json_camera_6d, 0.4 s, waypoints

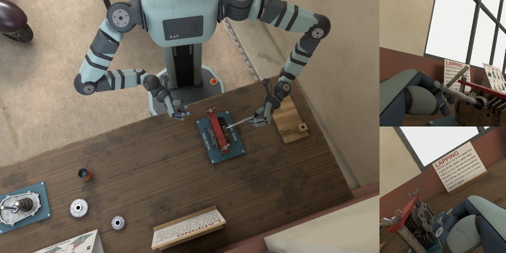R 0 -56 1315, 98 20 9, -16 94 -29, 0, tips 17 37 67, 15 40 104, 5 37 62, -8 34 55. L 233 -19 1285, -90 39 21, -17 -73 66, 0, tips 13 -51 97, 19 -37 103, 4 -28 97, -9 -36 46. Base. Camera 1335, -2 -31 -95
{"right": {"position": [0.000, -0.056, 1.315], "rotation": [0.143, -0.264, -0.954, -0.162, 0.945, -0.285], "gripper": 0.000, "thumb": [0.017, 0.037, 0.067], "index": [0.015, 0.040, 0.104], "middle": [0.005, 0.037, 0.062], "ring": [-0.008, 0.034, 0.055]}, "left": {"position": [0.233, -0.019, 1.285], "rotation": [-0.411, -0.556, -0.722, -0.166, -0.733, 0.660], "gripper": 0.000, "thumb": [0.013, -0.051, 0.097], "index": [0.019, -0.037, 0.103], "middle": [0.004, -0.028, 0.097], "ring": [-0.009, -0.036, 0.046]}, "base": [0.000, 0.000, 0.000]}

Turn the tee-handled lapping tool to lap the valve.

{"right": {"position": [0.001, -0.057, 1.315], "rotation": [0.143, -0.264, -0.954, -0.162, 0.945, -0.286], "gripper": 0.000, "thumb": [0.018, 0.037, 0.068], "index": [0.015, 0.040, 0.104], "middle": [0.005, 0.037, 0.062], "ring": [-0.008, 0.034, 0.055]}, "left": {"position": [0.234, -0.030, 1.284], "rotation": [-0.217, 0.008, -0.976, -0.388, -0.918, 0.078], "gripper": 0.000, "thumb": [0.019, -0.074, 0.079], "index": [0.014, -0.021, 0.093], "middle": [0.003, -0.022, 0.092], "ring": [-0.009, -0.036, 0.047]}, "base": [0.000, 0.000, 0.000]}
